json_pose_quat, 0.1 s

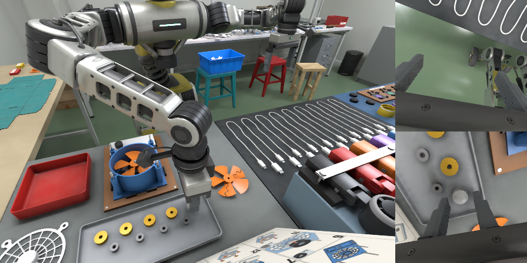R 556 -150 838, -1 0 -100, -98 19 1, 36. L 266 381 972, 0 0 -100, 0 -100 0, 110. Base. Camera 789 -259 1223, -70 38 -60, 47 88 0
{"right": {"position": [0.556, -0.150, 0.838], "rotation": [0.003, 0.636, -0.772, -0.002], "gripper": 0.036}, "left": {"position": [0.266, 0.381, 0.972], "rotation": [0.000, 1.000, 0.000, 0.001], "gripper": 0.110}, "base": [0.000, 0.000, 0.000]}

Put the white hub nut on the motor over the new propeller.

{"right": {"position": [0.557, -0.150, 0.824], "rotation": [0.002, 0.636, -0.772, -0.001]}}
